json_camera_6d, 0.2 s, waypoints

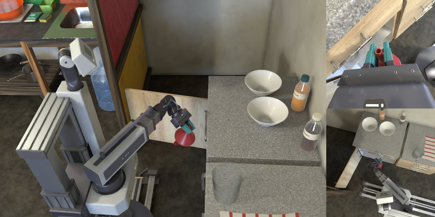R 142 110 1712, 65 76 -1, -66 56 -50, 17. Camera 2040, -9 -72 -69
{"arm": {"position": [0.142, 0.110, 1.712], "rotation": [0.379, -0.329, -0.865, -0.662, 0.556, -0.502], "gripper": 0.017}}

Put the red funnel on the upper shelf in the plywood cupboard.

{"arm": {"position": [0.145, 0.129, 1.732], "rotation": [0.380, -0.328, -0.865, -0.662, 0.557, -0.502], "gripper": 0.000}}
